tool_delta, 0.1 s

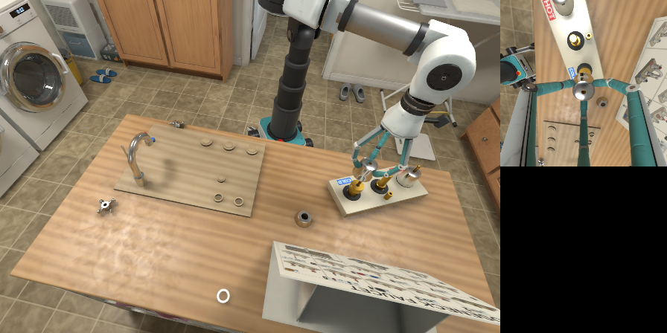R 346 520 394, -2 100 0, -52 0 -85, 41, tips 0 -27 199, 23 14 199, -23 14 199. Base. Camera 698, 4 81 59, 100 -5 0

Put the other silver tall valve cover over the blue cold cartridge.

R507499506499501500485t500514497i479487492m521489493 B500500500
